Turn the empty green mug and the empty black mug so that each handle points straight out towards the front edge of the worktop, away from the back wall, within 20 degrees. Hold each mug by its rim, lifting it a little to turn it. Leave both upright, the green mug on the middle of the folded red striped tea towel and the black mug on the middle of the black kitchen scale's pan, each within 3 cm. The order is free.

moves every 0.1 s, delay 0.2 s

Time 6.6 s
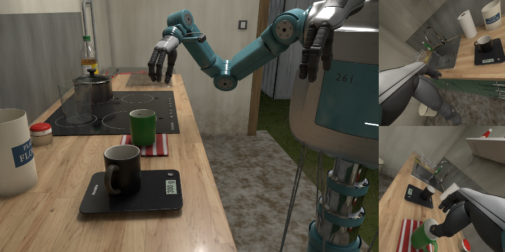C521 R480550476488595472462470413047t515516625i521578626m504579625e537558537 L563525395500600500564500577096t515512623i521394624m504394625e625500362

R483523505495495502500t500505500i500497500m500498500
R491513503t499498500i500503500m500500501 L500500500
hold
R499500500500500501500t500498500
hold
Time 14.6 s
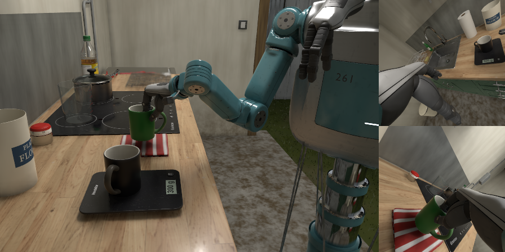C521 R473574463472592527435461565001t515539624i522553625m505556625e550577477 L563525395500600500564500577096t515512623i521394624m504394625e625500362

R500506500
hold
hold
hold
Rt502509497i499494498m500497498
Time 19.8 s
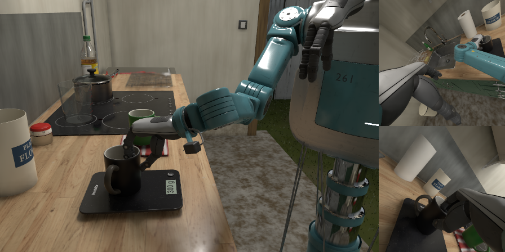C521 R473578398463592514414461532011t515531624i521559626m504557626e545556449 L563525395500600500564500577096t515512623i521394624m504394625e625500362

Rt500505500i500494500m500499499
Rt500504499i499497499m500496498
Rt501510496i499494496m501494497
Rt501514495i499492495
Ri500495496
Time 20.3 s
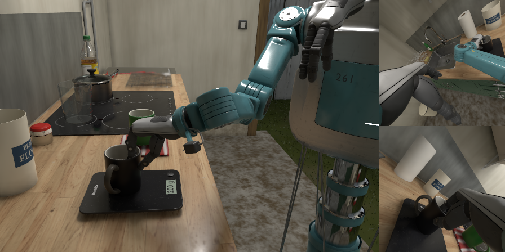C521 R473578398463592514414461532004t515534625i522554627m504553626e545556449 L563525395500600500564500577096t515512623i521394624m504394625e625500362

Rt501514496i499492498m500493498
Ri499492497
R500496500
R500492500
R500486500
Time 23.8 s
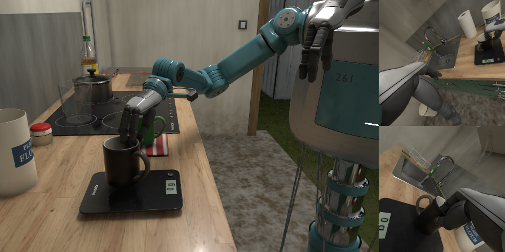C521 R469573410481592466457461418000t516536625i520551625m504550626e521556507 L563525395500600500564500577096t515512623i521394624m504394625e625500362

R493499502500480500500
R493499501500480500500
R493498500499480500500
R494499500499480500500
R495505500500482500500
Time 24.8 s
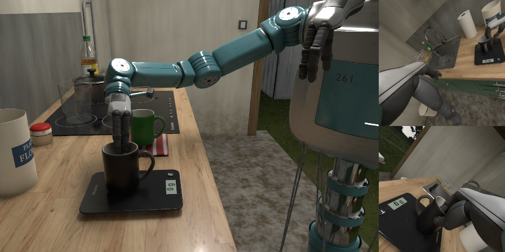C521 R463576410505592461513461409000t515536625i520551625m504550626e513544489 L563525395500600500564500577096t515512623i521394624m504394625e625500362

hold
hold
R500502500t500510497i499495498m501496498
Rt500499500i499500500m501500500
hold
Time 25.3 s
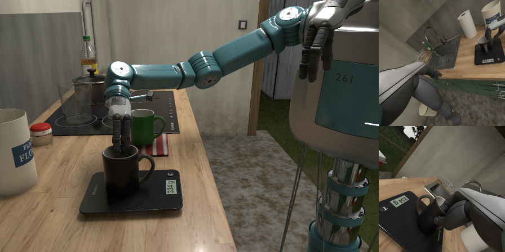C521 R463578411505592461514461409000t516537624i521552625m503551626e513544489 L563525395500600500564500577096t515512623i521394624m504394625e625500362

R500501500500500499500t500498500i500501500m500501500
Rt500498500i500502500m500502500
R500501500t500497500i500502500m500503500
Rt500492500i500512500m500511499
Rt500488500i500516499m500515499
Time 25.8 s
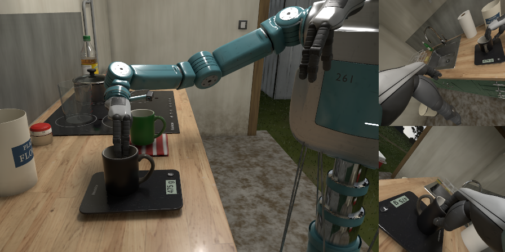C521 R464578411505592461514461409004t515534624i521555626m504553627e513544489 L563525395500600500564500577096t515512623i521394624m504394625e625500362

Rt500485500i500516499m500517499
R500499500t500483500i500516500m500516500
R500493500t500482500i500516501m500518500
R500486500t500485500i500515500m500516500
R500477500t500492500
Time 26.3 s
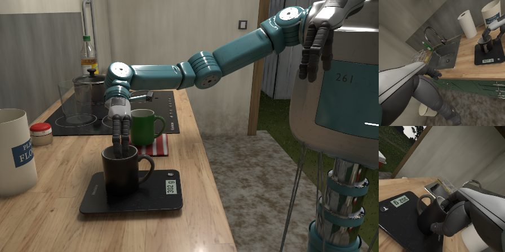C521 R464578411505592461514461409041t515517625i521574625m504573625e513544489 L563525395500600500564500577096t515512623i521394624m504394625e625500362

R500470501500501500500t500498500
R502467505500505500500
R506468510500508500500
R511470519500510499500
R516473527500511499500e503498551
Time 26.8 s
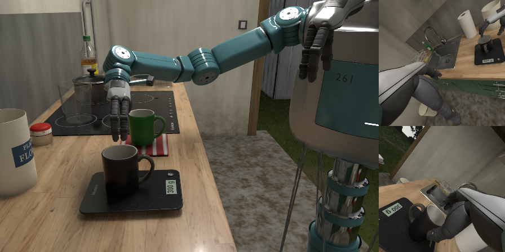C521 R464566411504592461511461409070t515504625i521589625m504589625e512542493 L563525395500600500564500577096t515512623i521394624m504394625e625500362

R520478532499510499500
R522482533499508499500
R519487528500506499500
R514491521
R508496512500501500500
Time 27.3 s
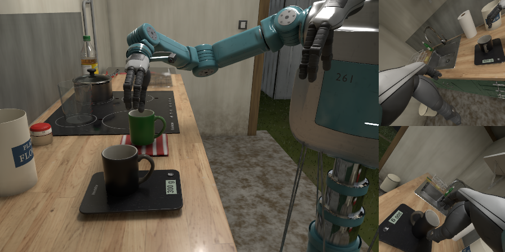C521 R472553425497592461494461408069t515504625i521589625m504589625e515540519 L563525395500600500564500577096t515512623i521394624m504394625e625500362

hold
R500500500
hold
hold
hold
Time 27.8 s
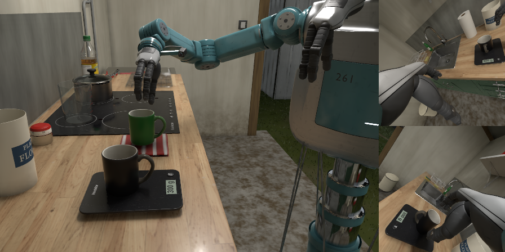C521 R476550431496592461491461408069t515504625i521589625m504589625e517537527 L563525395500600500564500577096t515512623i521394624m504394625e625500362

hold
hold
hold
hold
hold
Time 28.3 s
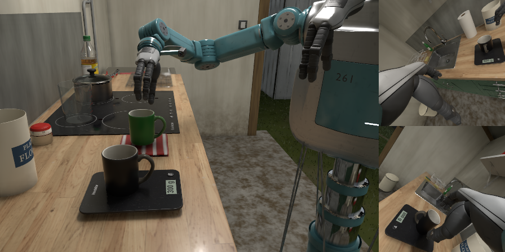C521 R476550431496592461491461408069t515504625i521589625m504589625e517538527 L563525395500600500564500577096t515512623i521394624m504394625e625500362

hold
hold
hold
hold
hold
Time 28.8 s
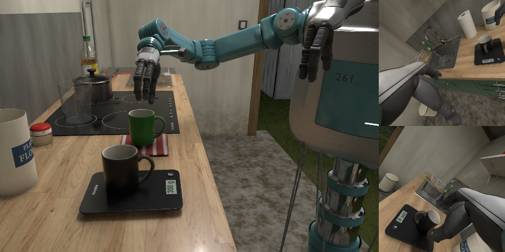C521 R476550431496592461491461408069t515504625i521589625m504589625e517538527 L563525395500600500564500577096t515512623i521394624m504394625e625500362

done
